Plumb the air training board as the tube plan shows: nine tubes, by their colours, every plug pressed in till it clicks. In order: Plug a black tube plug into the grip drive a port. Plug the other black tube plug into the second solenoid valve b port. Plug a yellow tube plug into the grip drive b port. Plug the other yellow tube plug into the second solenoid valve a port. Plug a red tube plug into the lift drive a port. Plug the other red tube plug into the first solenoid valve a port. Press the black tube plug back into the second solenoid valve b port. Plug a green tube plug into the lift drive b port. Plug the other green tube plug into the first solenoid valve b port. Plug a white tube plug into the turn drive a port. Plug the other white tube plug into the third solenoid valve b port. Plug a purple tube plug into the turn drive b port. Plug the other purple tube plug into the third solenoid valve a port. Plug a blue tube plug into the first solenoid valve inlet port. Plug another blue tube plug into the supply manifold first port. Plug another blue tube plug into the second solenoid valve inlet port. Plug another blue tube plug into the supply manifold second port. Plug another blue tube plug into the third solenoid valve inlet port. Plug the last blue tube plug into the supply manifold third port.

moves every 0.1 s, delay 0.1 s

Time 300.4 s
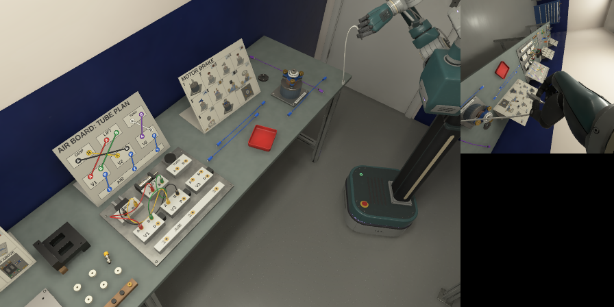C552 R627700558442572538445500416001t519534606i519556608m507545563r490543556l478542551e681690636

R478511451504500506500e476492459
R479511452503499506500e479494459
R481510457502499505500
R485507466502500504500
R491504478
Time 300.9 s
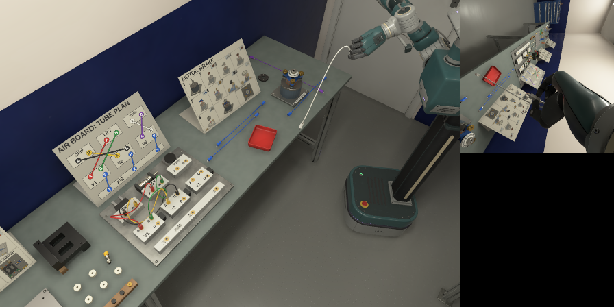C552 R615706533436565542445500416001t519534606i519556608m507545563r490543556l478542551e670686614

R497502490t500511494i502488492
Rt500506497i502492495m500500499
Rt499504498i500493496
hold
Rt500504498
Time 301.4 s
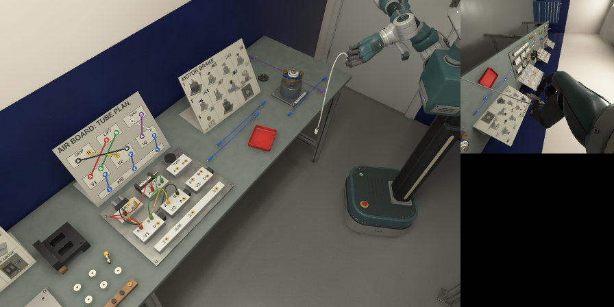C552 R613707528435563542445500416001t519534606i520556608m507545562r490543556l478542551e667686609

R501500498
hold
hold
hold
hold
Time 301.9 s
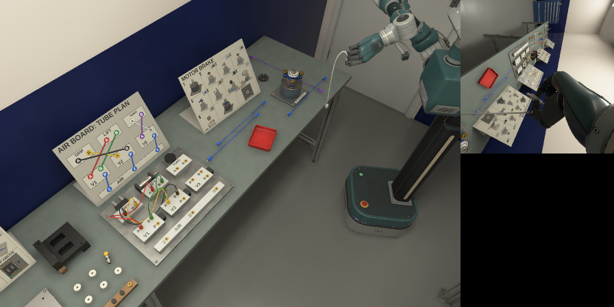C552 R613707528435563542445500416002t519534606i518556608m507545562r490543556l478542551e667686609

hold
hold
hold
hold
hold
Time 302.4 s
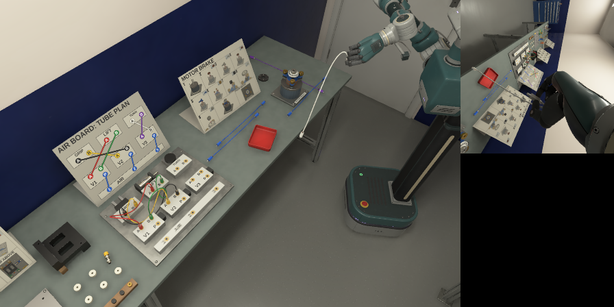C552 R613707528435563542445500416002t519534606i518556608m507545562r490543556l478542551e667686609

hold
B501501500
B503504501
B508509503
B515515506
